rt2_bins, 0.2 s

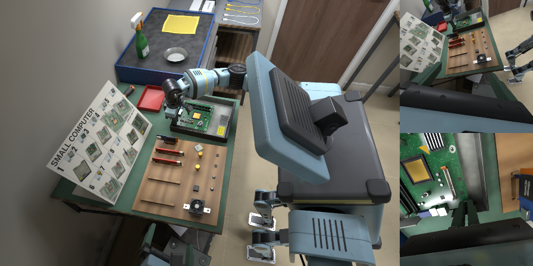R 625 -244 36, 1 1 -100, 7 100 1, 8. L 471 316 247, 14 -80 -58, -87 18 -46, 110. Base. Camera 374 424 911, 11 -57 -81, -98 -20 0

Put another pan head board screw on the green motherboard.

0 128 128 125 128 128 128 255 128 128 128 128 128 128 0 128 128 128
